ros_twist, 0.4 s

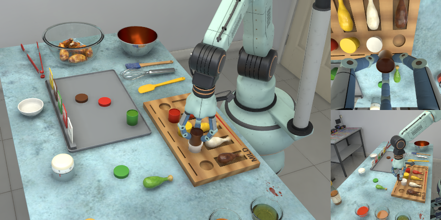R 334 237 121, -1 -1 -100, 54 84 -2, 34, tips 0 -26 146, 21 12 146, -22 12 146. Base. Camera 822 978 871, -36 -71 -61, -91 41 7

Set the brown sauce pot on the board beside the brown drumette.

twist: {linear: {x: -0.045, y: 0.095, z: -0.106}, angular: {x: -0.01, y: 0.00, z: 0.07}}
gripper: {position: 0.019}
thumb: {thumb_x: 0.000, thumb_y: 0.000, thumb_z: 0.000}
index: {index_x: 0.000, index_y: 0.000, index_z: 0.000}
middle: {middle_x: 0.000, middle_y: 0.000, middle_z: 0.000}
cmd_vel: {linear: {x: 0.000, y: 0.000}, angular: {z: 0.000}}
